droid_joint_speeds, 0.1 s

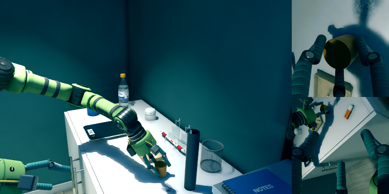R joints 83 55 -91 124 -113 30 49, 486 -26 992, 42 73 -53, 62 -66 -42, 69. L joints 46 52 -54 87 -139 65 19, 609 366 813, 52 15 -84, -17 -95 -27, 50. Torso joints 698. Camera 818 -380 1355, -32 89 -33, 94 34 0

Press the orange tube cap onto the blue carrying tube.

[0.00, 0.00, 0.00, 0.00, 0.00, 0.00, 0.00, 0.32, 0.27, 0.12, 0.14, 0.25, 0.24, 0.36, -0.11, 0.61, 0.000]
